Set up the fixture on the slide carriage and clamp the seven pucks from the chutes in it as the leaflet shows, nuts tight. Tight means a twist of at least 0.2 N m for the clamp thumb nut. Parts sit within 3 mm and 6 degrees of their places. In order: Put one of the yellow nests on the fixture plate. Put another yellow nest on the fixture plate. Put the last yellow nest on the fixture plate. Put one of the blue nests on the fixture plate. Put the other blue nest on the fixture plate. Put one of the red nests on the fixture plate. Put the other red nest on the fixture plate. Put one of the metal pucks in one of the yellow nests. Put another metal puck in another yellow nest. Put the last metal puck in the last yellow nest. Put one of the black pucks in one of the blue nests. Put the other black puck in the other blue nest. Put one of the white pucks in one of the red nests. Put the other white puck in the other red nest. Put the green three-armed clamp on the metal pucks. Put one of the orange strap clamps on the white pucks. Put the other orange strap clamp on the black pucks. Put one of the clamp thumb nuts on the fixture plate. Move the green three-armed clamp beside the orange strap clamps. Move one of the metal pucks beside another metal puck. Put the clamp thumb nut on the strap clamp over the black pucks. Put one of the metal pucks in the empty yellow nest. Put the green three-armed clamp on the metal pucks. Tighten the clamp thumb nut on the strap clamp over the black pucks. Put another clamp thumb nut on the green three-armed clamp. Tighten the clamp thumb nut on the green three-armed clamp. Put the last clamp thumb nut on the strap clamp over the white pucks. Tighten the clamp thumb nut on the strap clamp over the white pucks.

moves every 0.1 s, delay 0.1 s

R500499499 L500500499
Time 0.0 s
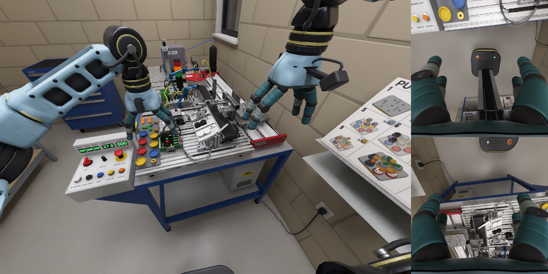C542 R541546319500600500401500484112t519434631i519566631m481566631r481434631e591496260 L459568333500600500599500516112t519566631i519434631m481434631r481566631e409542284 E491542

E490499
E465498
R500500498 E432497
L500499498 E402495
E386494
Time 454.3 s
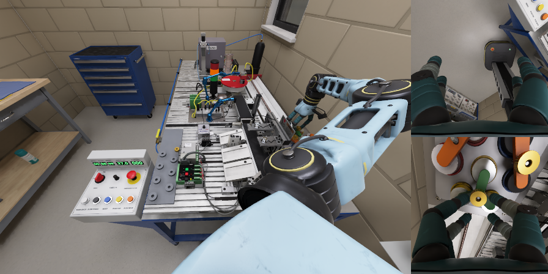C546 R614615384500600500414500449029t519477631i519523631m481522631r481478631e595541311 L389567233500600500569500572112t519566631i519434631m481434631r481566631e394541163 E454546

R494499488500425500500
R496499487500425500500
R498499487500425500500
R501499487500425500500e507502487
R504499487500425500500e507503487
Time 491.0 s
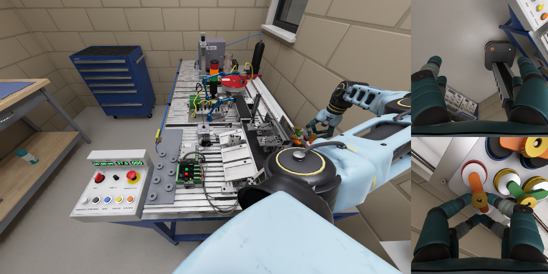C546 R632616368500600500446500584017t519483630i519517631m481506627r481496627e600541300 L389567233500600500569500572112t519566631i519434631m481434631r481566631e394541163 E454546

R501498492500547500500t500515494i500477489m500487493r500513493
R500498495500527500500t500505498i500492497m500495498r500505498
R499499497500509500500t500499500i500501500m500501500r500499500
R499498500500490500500t500497500i500503500m500503500r500497500
R499498503500474500500t500495500i500505500m500505500r500495500
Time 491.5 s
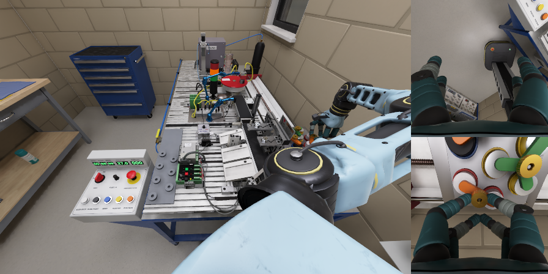C546 R633615365500600500494500600021t519482631i519519631m481508628r481494627e601540299 L389566233500600500569500572112t519566631i519434631m481434631r481566631e394541163 E454546

R498498506500455500500t500494500i500505500m500510502r500488502
R497499507500440500500t500497500i500503500m500511503r500487503
R495499508500430500500m500510503r500489503e500509504
R492499507500426500500r500493502e501510501
R490499505500425500500m500504501r500495501
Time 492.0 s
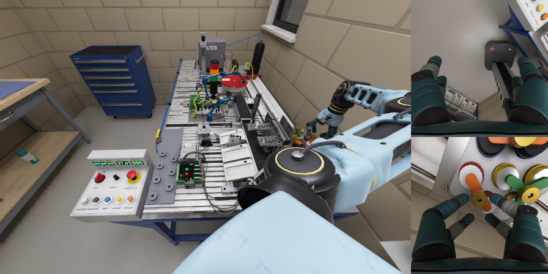C546 R632615368500600500427500569031t519476631i519523631m481520630r481481630e601543301 L389567234500600500570500572112t519566631i519434631m481434631r481566631e394541163 E454546

R489500503500425499500
R489500500500425499500
R489499497500425499500m500501500e503502491
R489499495500425500500e504504490
R491499493500425500500e504503488
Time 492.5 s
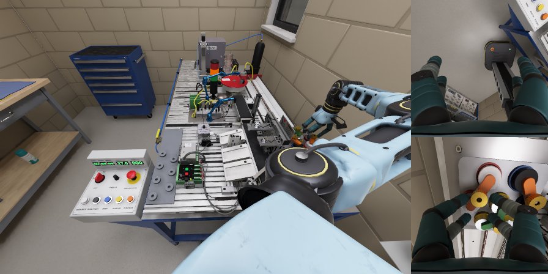C546 R627615369501600500406501467031t519477631i519523631m481522631r481477631e602544298 L389567234500600500569500572112t519566631i519434631m481434631r481566631e394541163 E454546

R492499491500425500500e504502487
R494499490500425500500e504503487
R496499488500425500500e504503486
R498499488500425500500e504504487
R500499487500425500500e504505487
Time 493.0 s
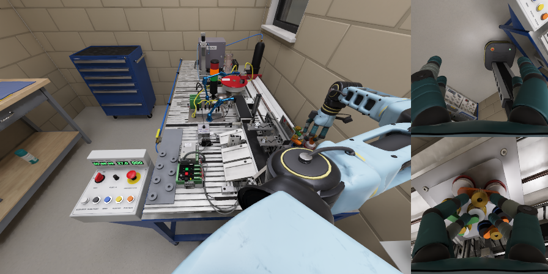C546 R624615366500600501487501401031t519477631i519523631m481523631r481477631e604545293 L389566234500600500569500572112t519566631i519434631m481434631r481566631e394541163 E454546

R503499488500425500500
R506499489500425500500
R508499491500425499500
R509500492500425499500e502506495
R510500495500425500500e501508497
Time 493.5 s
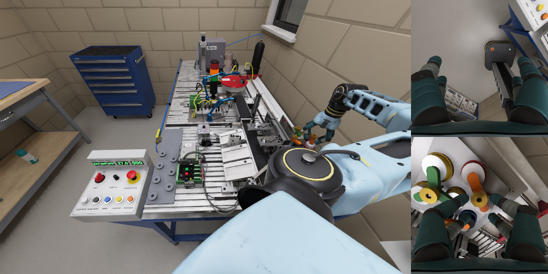C546 R626615362500600501582500443031t519477631i519523631m481523631r481477631e605546289 L389566234500600500570500572112t519566631i519434631m481434631r481566631e394541163 E454546

R511500497499425500500e500507501
R511499499500425500500e500506504
R510499502500425499500e500506507
R509499504500427499500t500504500i500495500m500495500r500504500e499506508
R507499504500441499500e499505508
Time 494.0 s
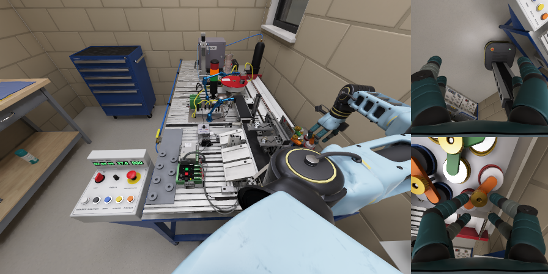C546 R631615362500600500588500547030t519477631i519523631m481523631r481477631e605550291 L389567234500600500570500572112t519566631i519434631m481434631r481566631e394541163 E454546

R505500503500458500500t500504500r500504500
R502499502500476500500t500504500i500495500m500495500r500504500
Rt500504500i500495500r500504500
Rt500499500i500501500r500504500
Rt500507497i500488495m500490496r500510496
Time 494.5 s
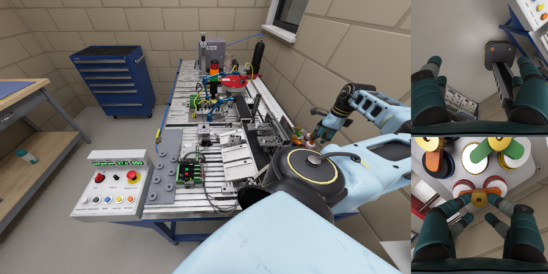C546 R632615363500600500556500583021t519481631i519519632m481516631r481483631e604550292 L389567234500600500570500572112t519566631i519434631m481434631r481566631e394541163 E454546

Rt500515494i500476489m500479490r500520491
Rt500520491i500468483m500473484r500526485
R499499498500506500500m500480488r500520489
R498499496500516500500t500520491m500482489
R496499495500533500500i500469484
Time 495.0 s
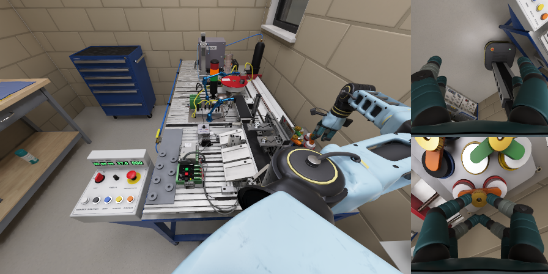C546 R632615363500600500558500581018t519483630i519517631m481505626r481494626e604550292 L389567234500600500569500572112t519566631i519434631m481434631r481566631e394541163 E454546

R494499494501551500500
R492499494501565500500e501496490
R490499495500572500500e501498493
R489499497500575501500
R489499500500575501500
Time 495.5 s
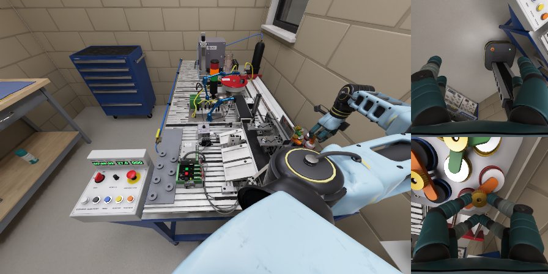C546 R629615361501600500599499514018t519483630i519517631m481505626r481494627e605548289 L389566234500600500569500572112t519566631i519434631m481434631r481566631e394541163 E454546

R489499502501575501500
R490499504501575500500e499494503
R491499506501575500500e499497505
R493498508500576501500e498498508
R495498509501576501500e498497511
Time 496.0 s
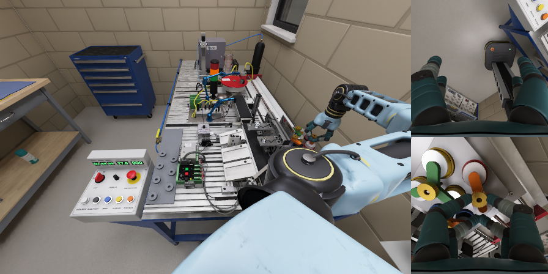C546 R625615363501600500557500418017t519483630i519517631m481505626r481494627e604546291 L389566234500600500569500572112t519566631i519434631m481434631r481566631e394541163 E454546

R498499510501576501500e497496512
R500499510500575500500e496496513
R503499510500575500500e496498514
R505499509500575500500e496498514
R507499507500575500500e496498512
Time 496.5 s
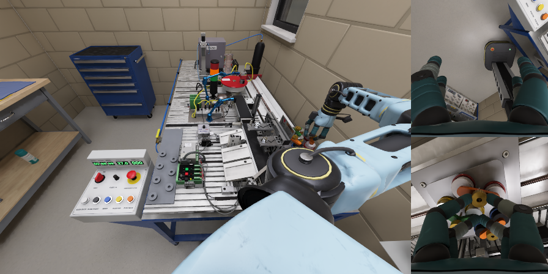C546 R625616367500600500453500412018t519483630i519517631m481505626r481494627e603545296 L389567234500600500570500572112t519566631i519434631m481434631r481566631e394541163 E454546

R509498505501575500500e497498510
R510498503500575500500e496497508
R511499501500575499500e497498508
R511499499500575499500
R511498496500575499500
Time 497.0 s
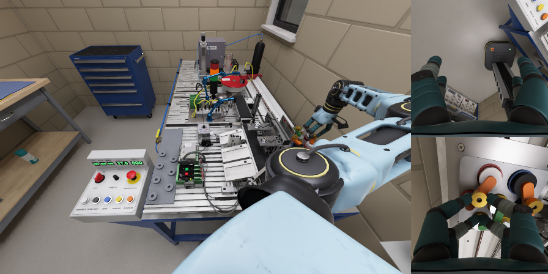C546 R629615369500600500400500502018t519483630i519517631m481505626r481494627e601544300 L389566234500600500570500572112t519566631i519434631m481434631r481566631e394541163 E454546

R510498494501575500500
R509498491501576500500e501495498
R507498490500576500500
R505498489500568500500
R503498491500555500500
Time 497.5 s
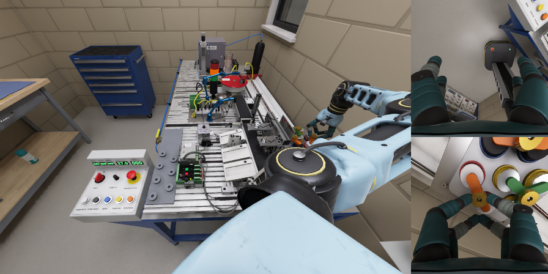C546 R632615367500600500456500590018t519483630i519517631m481505626r481494627e601541300 L389566234500600500569500572112t519566631i519434631m481434631r481566631e394541163 E454546

R501498493500537500500t500510496i500483493m500491495r500509495
R500498496500518500500t500499500i500499500m500501500r500501500
R500499499500499500500t500498500i500502500m500502500r500498500
R501499501500482500500t500496500i500504500m500504500r500496500
R500500504500464500500r500496500
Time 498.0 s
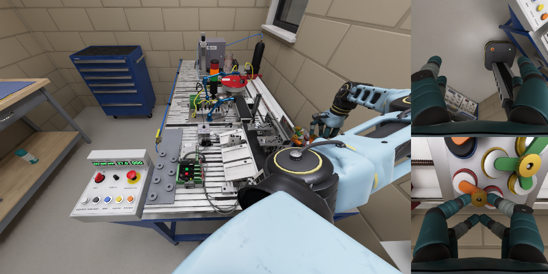C546 R633615366500600500492500600022t519480630i519519631m481507627r481492627e601539299 L389566234500600500570500572112t519566631i519434631m481434631r481566631e394541163 E454546

R498500506500446500500e501510504
R495500508500434500500t500501500i500501500e501512502
R493499507500428500500
R491499505500426500500t500501500m500506501r500495501
R490499504500425499500t500499501i500501500m500509503r500492503
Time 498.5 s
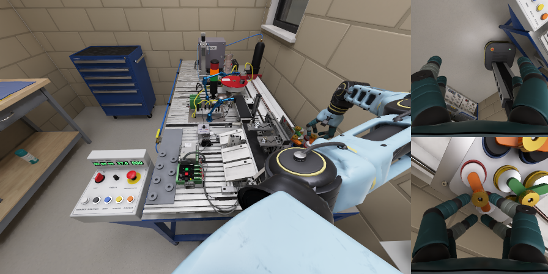C546 R632616369500600500421500561026t519479630i519521631m481510627r481489627e601543300 L389567234500600500570500572112t519566631i519434631m481434631r481566631e394541163 E454546

R489499501500425499500i500501500m500509503r500492503e502503496
R488499499500425499500r500494502e503504493
R489499496500425500500t500499500m500505502r500495501e504505492
R490499494500425500500t500499500m500504501r500496501e504503490
R492499492500425500500m500504501e504502489
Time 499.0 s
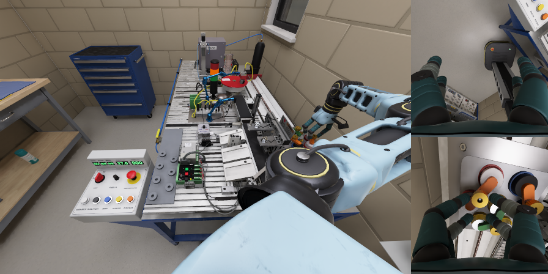C546 R627615369500600500410500457028t519478631i519523631m481520630r481480630e602545298 L389566234500600500569500572112t519566631i519434631m481434631r481566631e394541163 E454546

R493499490500424500500r500498501e504502488
R495499489500424500500e504503487
R497499488500425500500e504503488
R500499488500425500500e503502487
R502500488500425500500e503504488
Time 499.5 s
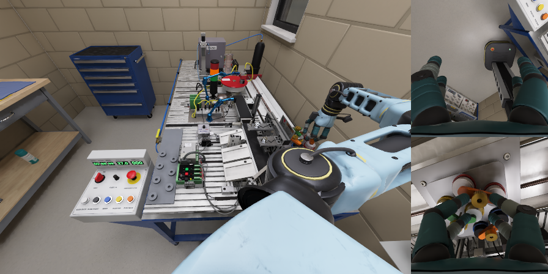C546 R625615365500600500498500400029t519477631i519523631m481523631r481477631e604546293 L389567234500600500570500572112t519566631i519434631m481434631r481566631e394541163 E454546

R504500489500425500500e503506490
R506500490500425499500e502504490
R508499491500425499500e502505493
R510499493500425499500e501504495
R511499496500425500500e501507501
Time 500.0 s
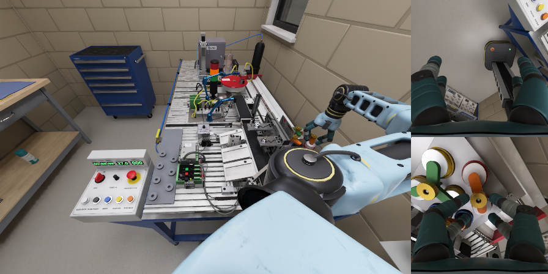C546 R627615361500600501588500453029t519477631i519523631m481523631r481477631e605547289 L389566234500600500569500572112t519566631i519434631m481434631r481566631e394541163 E454546

R511499498499425500500e500507503
R511500501499425500500
R510500503500424500500
R508500504500433500500t500504500i500495500m500496500r500505500
R506499504500449499500
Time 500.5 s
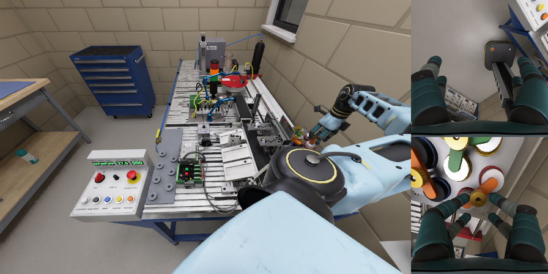C546 R631615362500600500582500557029t519477631i519523631m481523631r481477631e604550291 L389566234500600500570500572112t519566631i519434631m481434631r481566631e394541163 E454546

R503499503500467499500t500504500i500495500m500496500r500505500
Rt500499500i500495500m500496500r500505500
Rt500499500i500499500m500496500
R500499499500498500500t500501500i500498499m500499500r500501500
Rt500510497i500486495m500489496r500512495
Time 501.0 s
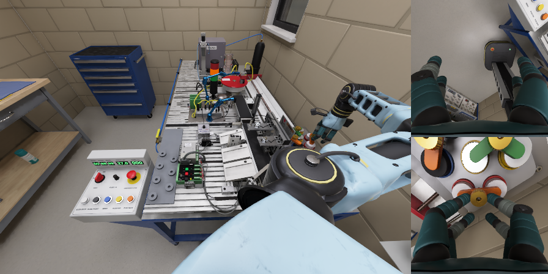C546 R633615363500600500555500583023t519479631i519518632m481517631r481484631e604550293 L389566234500600500569500572112t519566631i519434631m481434631r481566631e394541163 E454546

Rt500518493i500475488m500478490r500522489
R500499498500502500500t500522491i500468483m500473485r500528484
R499499497501511500500t500520491m500481489r500519488e502503498
R497499496501524500500t500521491i500468483m500482489r500518489
R495499494501543500500
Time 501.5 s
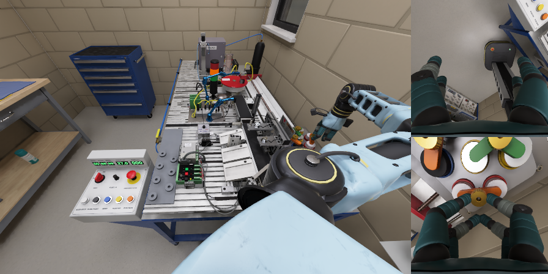C546 R633616362500600500561500580018t519482630i519516631m481506627r481496626e604550292 L389567234500600500570500572112t519566631i519434631m481434631r481566631e394541163 E454546

R492498493500559500500
R490498493500569501500e501495491
R488499495500574501500e501497493
R488499498501575501500e501498496
R488499500501575500500e500495498
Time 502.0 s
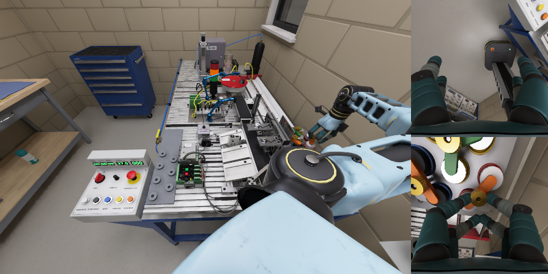C546 R629616360500600500600500503018t519482630i519516631m481506627r481496626e605548289 L389567234500600500569500572112t519566631i519434631m481434631r481566631e394541163 E454546

R488499503501575500500e499493500
R489498505500576501500e499495506
R491498507500576501500e498495508
R493498509500575501500e497495510
R496498510501575500500e497495511
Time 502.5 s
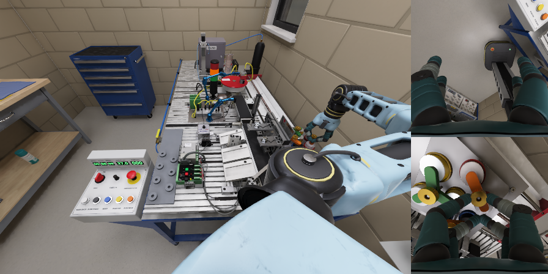C546 R624616363500600500548500412018t519482630i519516631m481506627r481496626e604546291 L389567234500600500570500572112t519566631i519434631m481434631r481566631e394541163 E454546

R498498510501575500500e497497512
R501498511501576500500e497499513
R503499510500576500500
R506498509500575500500
R508498507500575500500
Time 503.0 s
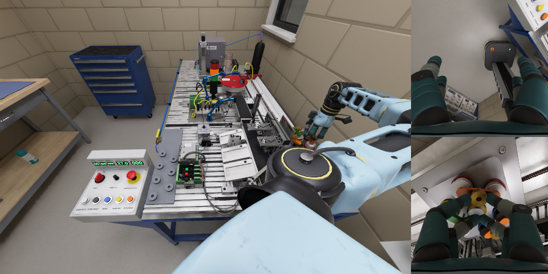C546 R624616368500600500443500418018t519482630i519516631m481506627r481496626e603545297 L389567234500600500570500572112t519566631i519434631m481434631r481566631e394541163 E454546

R509498505501575500500e497498512
R510498503501575499500e497498509
R511498500500575500500e497499507
R512498497500576500500e498499505
R511498495500576500500
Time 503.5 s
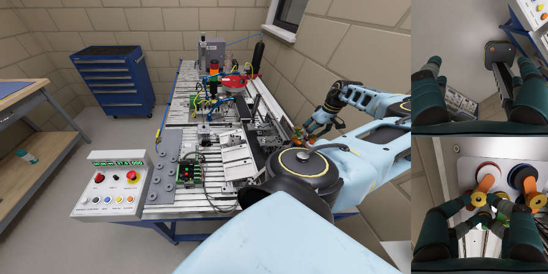C546 R629616370500600500401500513018t519482630i519516631m481506627r481496626e601544300 L389566233500600500569500572112t519566631i519434631m481434631r481566631e394541163 E454546

R510498493500575500500
R508498490500575500500
R506498489500573500500e500492496
R504498490500562500500e501495496
R502498491500547500500t500516494i500475489m500486493r500514493
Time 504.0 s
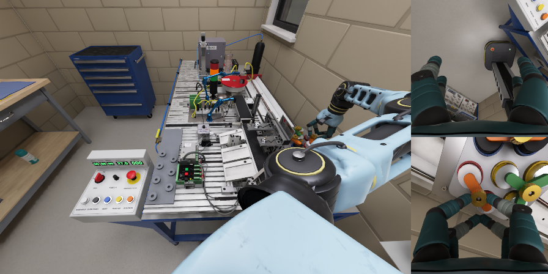C546 R633616367500600500465500594018t519482630i519516631m481506627r481496626e601541299 L389566233500600500570500572112t519566631i519434631m481434631r481566631e394541163 E454546

R501498494500527500500t500506498i500491497m500495498r500505498
R500498497500509500500t500499500i500501500m500501500r500499500
R499498500500490500500t500497500i500503500m500503500r500497500
R498498502500474500500t500495500i500504500m500504500r500496500
R497498505500455500500
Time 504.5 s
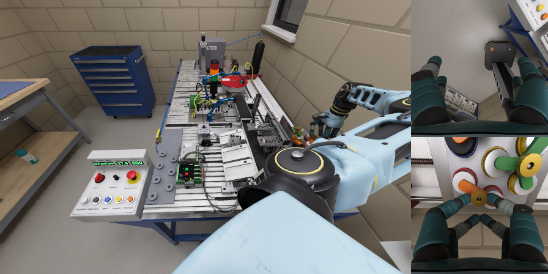C546 R633615366500600500488500599024t519480631i519519632m481509627r481493627e601541299 L389567234500600500569500572112t519566631i519434631m481434631r481566631e394541163 E454546

R495499507500440500500t500499500i500502499
R493499508500430500500t500502500e500509503
R491499507500426500500t500501500i500502500m500507502r500491502e500507501
R489499505500425499500m500509503r500489503e502507500
R488499502500425499500m500510503r500489503e502504497
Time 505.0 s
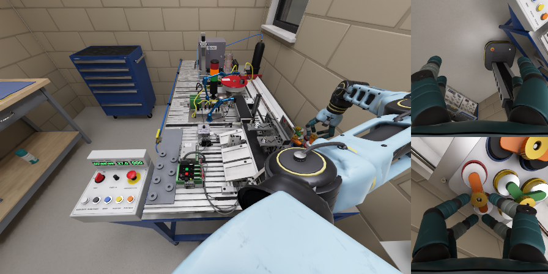C546 R631615369500600500414500552028t519478631i519522631m481514628r481487628e601543300 L389567234500600500570500572112t519566631i519434631m481434631r481566631e394541163 E454546

R488499499500425499500t500499500r500493502e503504494
R488499496500425500500r500496501e503502491
R489499494500425500500m500502501r500497501e504503490
R490499492500425500500e504502489
R492499491500425500500e504502488
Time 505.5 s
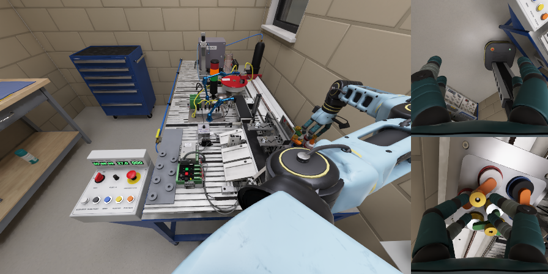C546 R626615369500600500415500447030t519477631i519523631m481522631r481478631e603544297 L389566234500600500570500572112t519566631i519434631m481434631r481566631e394541163 E454546

R494499489500425500500m500501500e504503486
R496499487500425500500e504502485
R499500486500425500500e504503487
R502499487500425500500e503503487
R504499488500425500500e503505490
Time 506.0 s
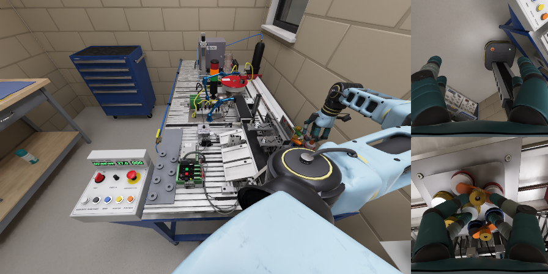C546 R624615364500600500508500400030t519477631i519523631m481523631r481477631e604546291 L389567234500600500570500572112t519566631i519434631m481434631r481566631e394541163 E454546

R506499489500425499500e503506490
R508500490500425499500
R510500492500425500500
R512500494500425500500
R512499497500425500500e500506501
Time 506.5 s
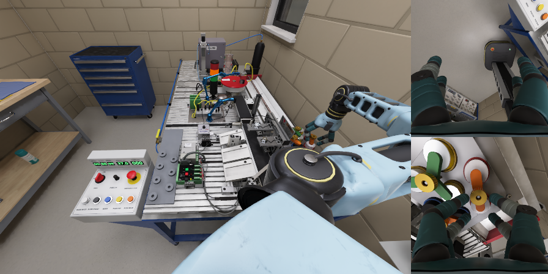C546 R627616360500600500593500462030t519477631i519523631m481523631r481477631e605548288 L389567234500600500570500572112t519566631i519434631m481434631r481566631e394541163 E454546

R512499500500425499500e500508504
R511499503500425499500e499507506
R510499505500428499500t500504501i500494500m500495500r500505500e499506510
R507500505500441499500e499505509
R505500504500457500500t500504500m500495500r500505500
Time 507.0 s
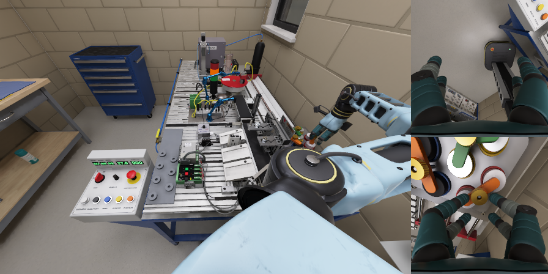C546 R632615361500600501577500563026t519479631i519521631m481521631r481479631e605550291 L389566234500600500570500572112t519566631i519434631m481434631r481566631e394541163 E454546

R502499502500476500500t500506500i500498500m500495500r500505500
Rt500505498i500492497m500494498r500506498
Rt500512495i500480492m500483493r500517493
Rt500519491i500469484m500474486r500526486
Rt500520490i500467482m500476486r500524486
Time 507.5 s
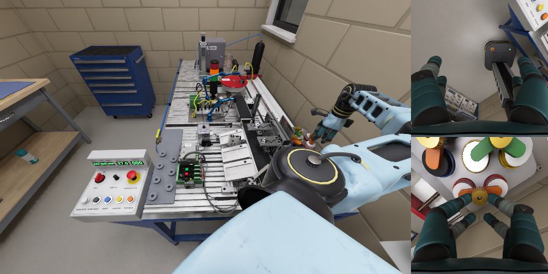C546 R633616362500600500556500583019t519483631i519518631m481508628r481492628e604551292 L389567234500600500570500572112t519566631i519434631m481434631r481566631e394541163 E454546

Rt500521491m500482490r500518490
R499498498500507500500t500527487i500459474m500474483r500525483
R498498497500519500500t500528485i500458471m500473480r500527480
R496499495500530500500i500457471m500473480
R495498495500537500500i500458471m500473480
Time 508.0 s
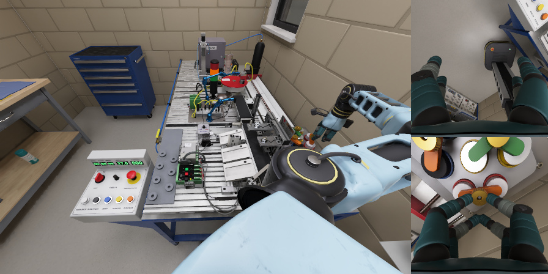C546 R632616362500600500566500575017t519483630i519517631m481505626r481495626e604550291 L389567234500600500569500572112t519566631i519434631m481434631r481566631e394541163 E454546

R494498495500539500500e501499494
R494498496500540500500
R493499496501540500500
R493499497501540501500
R493499498501539501500
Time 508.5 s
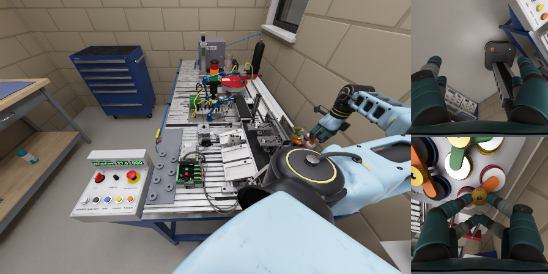C546 R630615360501600500596499528017t518484630i519517631m481505626r481495626e605548289 L389566234500600500569500572112t519566631i519434631m481434631r481566631e394541163 E454546

R493498499500539501500
R493498500500540500500e500499499
R493498500500540500500
R493498501501540500500
R493498502501540500500
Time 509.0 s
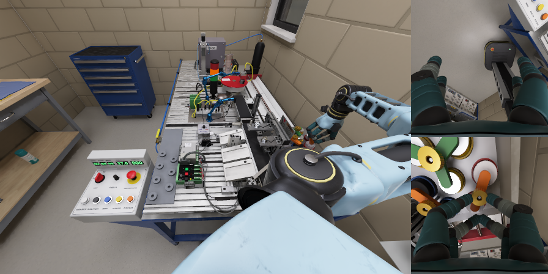C546 R627616360500600500596500470017t518483630i519517631m481505626r481495626e605547288 L389567234500600500570500572112t519566631i519434631m481434631r481566631e394541163 E454546

R494498503501540500500
R494498503500540501500
R495498504500539501500e499500504
R495498504501539500500e500501505
R496498505501540500500
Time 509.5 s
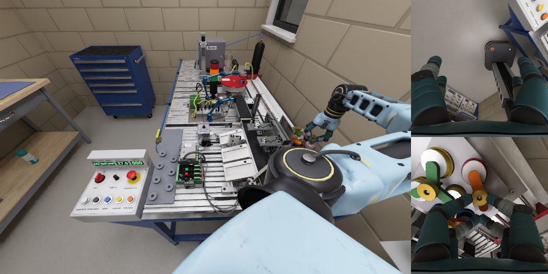C546 R625616362500600500563500423017t518484630i519517631m481505626r481495626e604547290 L389567234500600500570500572112t519566631i519434631m481434631r481566631e394541163 E454546

R497498505501540500500
R497498506500540500500
R498498506500540500500
R499498506500539500500e498499507
R500498506501539500500e499501507
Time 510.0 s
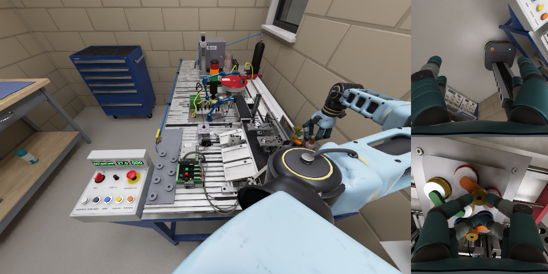C546 R624616365500600500510500401017t518484630i519517631m481505626r481495626e604545293 L389566234500600500569500572112t519566631i519434631m481434631r481566631e394541163 E454546

R501498506501540500500e498499506
R501498506501540500500e498499506
R502498505500540499500e498500507
R503498505500539499500
R504498505500540500500
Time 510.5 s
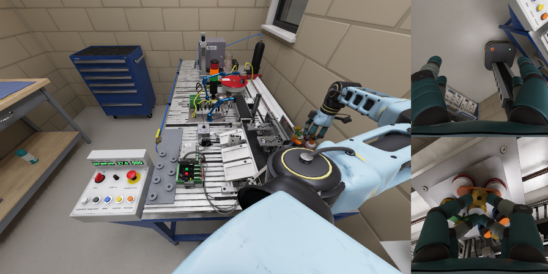C546 R624616368500600500454500411017t518484630i519517631m481505626r481495626e603545296 L389566234500600500569500572112t519566631i519434631m481434631r481566631e394541163 E454546

R504498504501540500500
R505498504501540500500
R505498503500540499500
R506498502500540499500
R506498502500540500500i500457470r500527480e498500506
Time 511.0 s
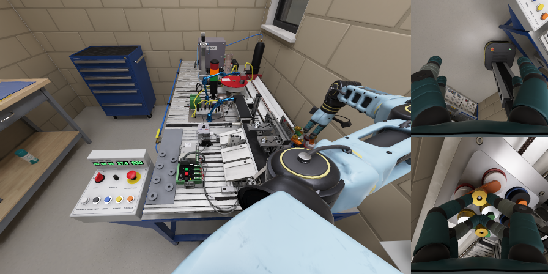C546 R626616370500600500413500451017t518484630i519517631m481505626r481495626e602544299 L389566234500600500570500572112t519566631i519434631m481434631r481566631e394541163 E454546

R506498501500535500500e498501503
R504498500500527500500
R503498499500520500500
R502498499500515499500
R502498499500514499500
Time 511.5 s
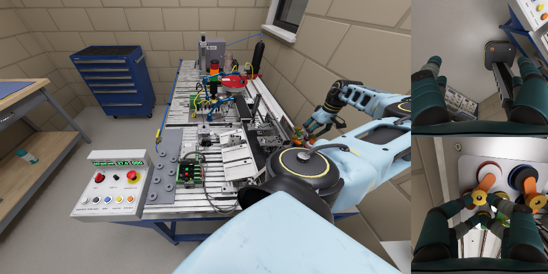C546 R628616370500600500400500492017t517484630i519517631m481505626r481495626e601545300 L389566234500600500569500572112t519566631i519434631m481434631r481566631e394541163 E454546

R499499499500497500500
hold
hold
hold
hold
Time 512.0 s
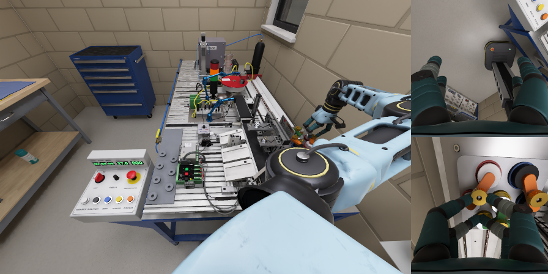C546 R628616370500600500400500491017t518484630i519516631m481505626r481495626e601544301 L389567234500600500570500572112t519566631i519434631m481434631r481566631e394541163 E454546

R500498498t501518492i499471485m500482489r500518489
R500497498t500503499i500495498m500497498r500503498
R500496498t500498500i500502500m500502500r500498500
R500494498t500496500i500504500m500504500r500496500
R499487498t500495500i500505500m500508501r500492501
R499479498t501494501m500511503r500489503
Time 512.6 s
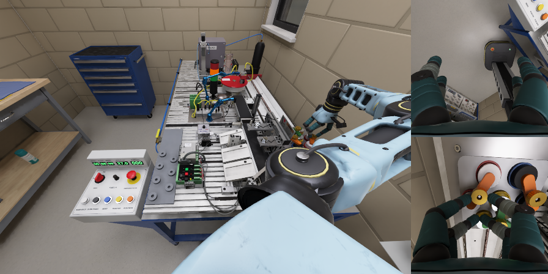C546 R628614370500600500400500491025t518479630i519521631m481509627r481491627e601544300 L389567234500600500569500572112t519566631i519434631m481434631r481566631e394541163 E454546

R496468497t501498501m500511504r500489504
R493457495t501495500i500505500m500514503r500486503
R485450490t500485500i500517500m500522502r500477502e502483482
R479448486500500500500t500481500i500519500m500523501r500477501
R473451483
